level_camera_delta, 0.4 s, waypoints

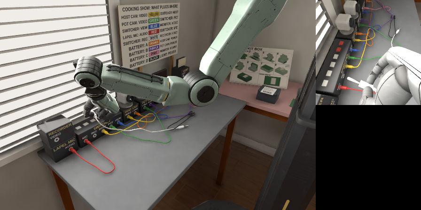R -242 416 653, -57 81 14, 69 38 61, 0, tips 23 42 128, 25 67 131, 8 54 76, -14 52 67. Base. Camera 635, 0 48 88, 100 -1 0

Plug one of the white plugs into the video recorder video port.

R414483463495485500500t503521488i505480486m500500500r500501499 B500500500
